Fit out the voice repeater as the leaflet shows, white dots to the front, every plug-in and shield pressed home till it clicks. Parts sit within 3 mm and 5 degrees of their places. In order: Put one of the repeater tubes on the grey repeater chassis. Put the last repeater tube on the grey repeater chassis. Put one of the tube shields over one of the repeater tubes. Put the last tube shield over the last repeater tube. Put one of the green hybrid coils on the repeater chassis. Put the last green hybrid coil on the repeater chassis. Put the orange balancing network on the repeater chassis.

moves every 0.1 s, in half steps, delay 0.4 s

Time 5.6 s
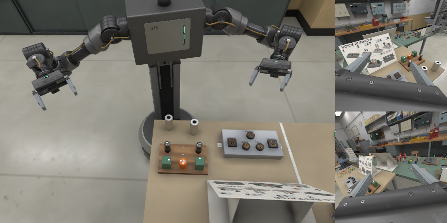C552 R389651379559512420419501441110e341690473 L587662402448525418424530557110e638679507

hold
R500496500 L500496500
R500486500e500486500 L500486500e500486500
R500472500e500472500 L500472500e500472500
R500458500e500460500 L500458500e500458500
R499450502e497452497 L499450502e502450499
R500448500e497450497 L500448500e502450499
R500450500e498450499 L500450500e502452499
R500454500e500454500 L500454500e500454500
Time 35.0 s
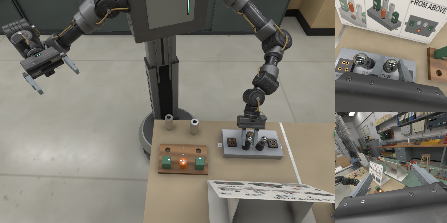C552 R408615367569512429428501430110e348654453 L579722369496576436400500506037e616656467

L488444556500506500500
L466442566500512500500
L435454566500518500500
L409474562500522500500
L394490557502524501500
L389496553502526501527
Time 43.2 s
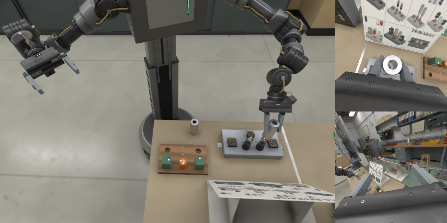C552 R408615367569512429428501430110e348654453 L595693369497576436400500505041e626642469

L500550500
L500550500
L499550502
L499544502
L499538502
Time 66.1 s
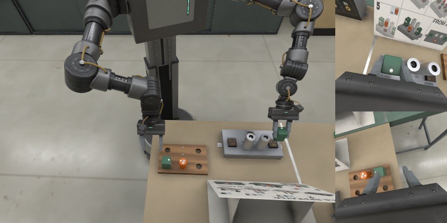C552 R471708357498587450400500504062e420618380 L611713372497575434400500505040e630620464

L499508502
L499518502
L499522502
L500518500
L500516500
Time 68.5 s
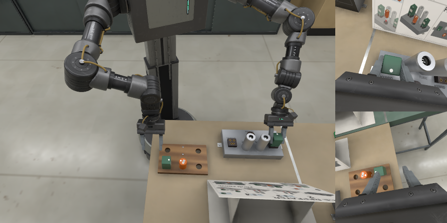C552 R471708358498587450400500504062e420618380 L611723372497574433400500505040e627629463

L499512497
L500502500
L499496502
L499492502
hold
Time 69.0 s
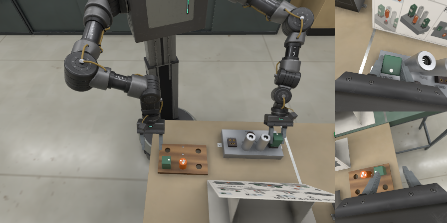C552 R471708358498587450400500504062e420618380 L611724372497574433400500505040e627630463

L497490501
hold
R499500502 L499490502
hold
L499492502500500500510
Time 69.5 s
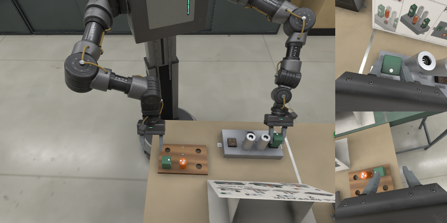C552 R471708357498587450400500504062e420618380 L611724372497574433400500505040e628629464

L499492502500500500509
hold
hold
hold
L499504502
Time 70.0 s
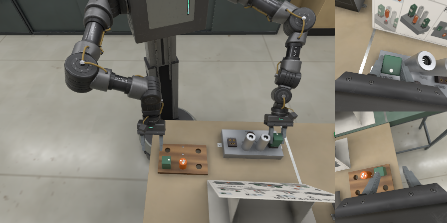C552 R471708358498587450400500504062e420618380 L611723372497574433400500505043e628629464

hold
hold
hold
R517512507 L501482518
R536528513 L500462537
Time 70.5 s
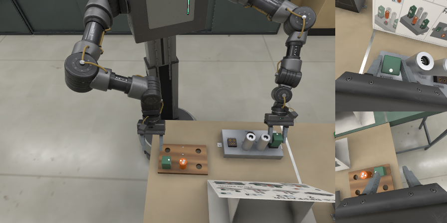C552 R471708358498587450400500504062e420618380 L611723372497574433400500505049e628628464

R554542521 L498442558502494501500
R562546524 L487438573504488500500
R552544520 L464454570504482500500e522466531
R537536511 L442478560504480500509e506484507
R516522503 L438498544504484500500e496498490
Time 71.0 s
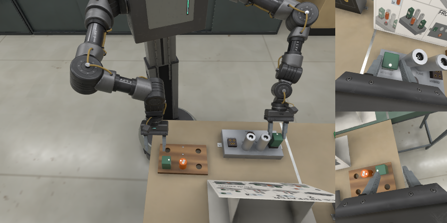C552 R475712359498587450400500504062e424620380 L611718377497574433400500504049e631626467

L452504527504488500500
L476504516
hold
hold
hold
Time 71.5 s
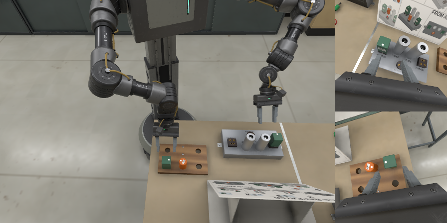C552 R485721362498587450400500504062e436628382 L600710392507576436400500490058e635619473

L498500499
hold
hold
hold
hold
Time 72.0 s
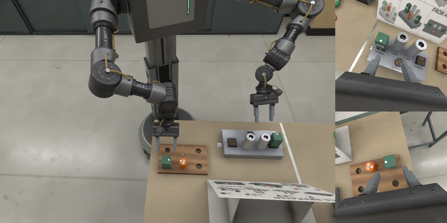C552 R485721362498587450400500504062e436629382 L599710394508577436401500488058e635619472

hold
hold
L500502500
hold
hold
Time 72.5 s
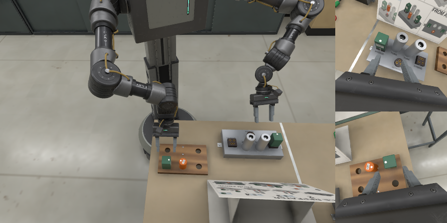C552 R485721362498587450400500504062e436629382 L599710393508577436401500488058e635619472

hold
R500512489
R499524478
R497536466
R498542458
R499544461
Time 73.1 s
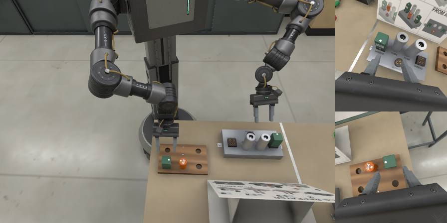C552 R485721362498587450400500504062e436629382 L599711393508577436401500488058e635620472

R498538469
R500528480
R499520487
R500510494
hold
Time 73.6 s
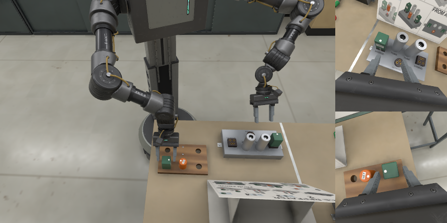C552 R485730354498587450400500504062e436633383 L599711393508577436401500488058e635620472

R500500500
R500500500500500500460
R500500500500500500460
R500500500500500500460
R500500500500500500460
R500500500500500500490
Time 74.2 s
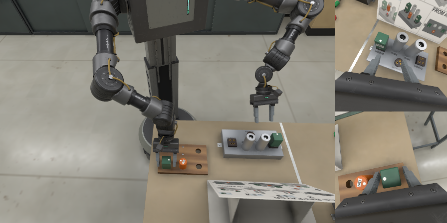C552 R485734351498587450400500504062e436636384 L599711393508577436401500488058e635620472

R500500500500500500490
R500500500500500500490
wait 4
R502482501500498500500 L477504508
R506462502500494500500 L452508517
R517440505498482499500 L421510528
R528430510500470500500e489446485 L403510535
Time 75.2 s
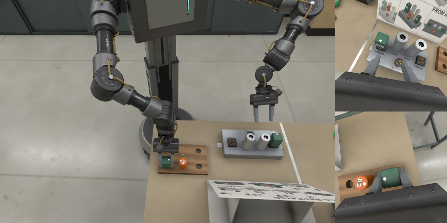C552 R485734351498587450400500504040e436636384 L599711393508577436401500488058e635620472

R540426513500462500500e494436484 L392512541
R548430514500462500500e496444488 L393512542
R556436517500460500500e503452493 L392512541
R559444518500462500500e509460495 L395514538
R558454518500466500500e515466495 L403514535e424552433
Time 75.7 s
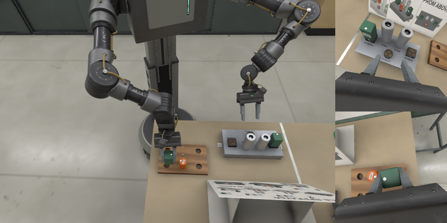C552 R489722352505587450401500489040e434628382 L582713399508577437401500488058e631624467

R553468518500472500500e518476499 L416516530e413552433
R549474516500474500500 L427516524500498500500e399554431
R551478517500474500500 L434518518e389550434
R553484518500474500500 L438520513e375526426
R555488519501474498500 L442522508e353478406
